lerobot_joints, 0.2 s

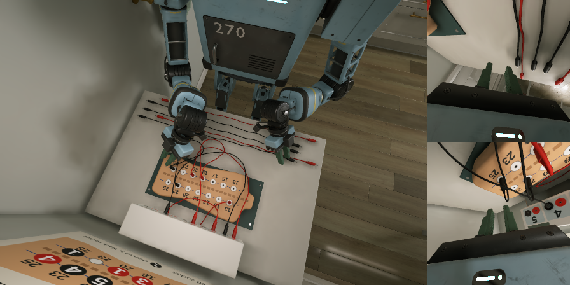R joints 24 2 -32 107 -28 -102 57, 466 -166 126, 54 -39 -74, 59 81 0, 22. L joints 2 20 -36 127 -28 -104 96, 315 242 61, 46 45 -76, -85 48 -23, 29. Torso joints 519. Base. Camera 579 85 836, -30 -14 -94, -31 95 -5
{"right_j1.pos": 24.2, "right_j2.pos": 1.8, "right_j3.pos": -32.0, "right_j4.pos": 107.4, "right_j5.pos": -28.5, "right_j6.pos": -101.9, "right_j7.pos": 57.4, "right_grip.pos": 20, "left_j1.pos": 1.8, "left_j2.pos": 19.8, "left_j3.pos": -36.0, "left_j4.pos": 127.2, "left_j5.pos": -28.2, "left_j6.pos": -104.2, "left_j7.pos": 95.9, "left_grip.pos": 26, "t1.pos": 518.9, "forward.pos": 0.0, "left.pos": 0.0, "turn_left.pos": 0.0}

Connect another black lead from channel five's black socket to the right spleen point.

{"right_j1.pos": 17.4, "right_j2.pos": 2.2, "right_j3.pos": -27.3, "right_j4.pos": 111.6, "right_j5.pos": -35.1, "right_j6.pos": -104.8, "right_j7.pos": 61.4, "right_grip.pos": 20, "left_j1.pos": 0.7, "left_j2.pos": 17.4, "left_j3.pos": -33.7, "left_j4.pos": 124.0, "left_j5.pos": -32.0, "left_j6.pos": -108.2, "left_j7.pos": 85.5, "left_grip.pos": 26, "t1.pos": 519.1, "forward.pos": -0.1, "left.pos": 0.0, "turn_left.pos": 0.0}
